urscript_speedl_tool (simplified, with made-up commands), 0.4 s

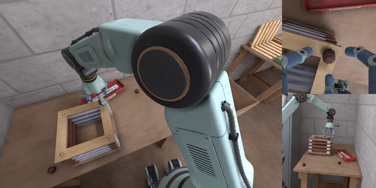R -207 476 331, -1 100 1, 99 1 13, 71, tips 0 -44 147, 37 21 147, -37 22 146. Base. Head -13 53. Camera 681, 0 80 61, 100 0 0

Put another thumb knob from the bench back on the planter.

speedl(in_tool([0.047, 0.054, -0.115, -0.01, 0.00, -1.00]), a=5)
rq_move(125)
set_thumb([0.000, 0.000, 0.000])
set_index([0.000, 0.000, 0.000])
set_middle([0.000, 0.000, 0.000])
set_base([0.000, 0.000, 0.000])
set_head([0.00, 0.00])
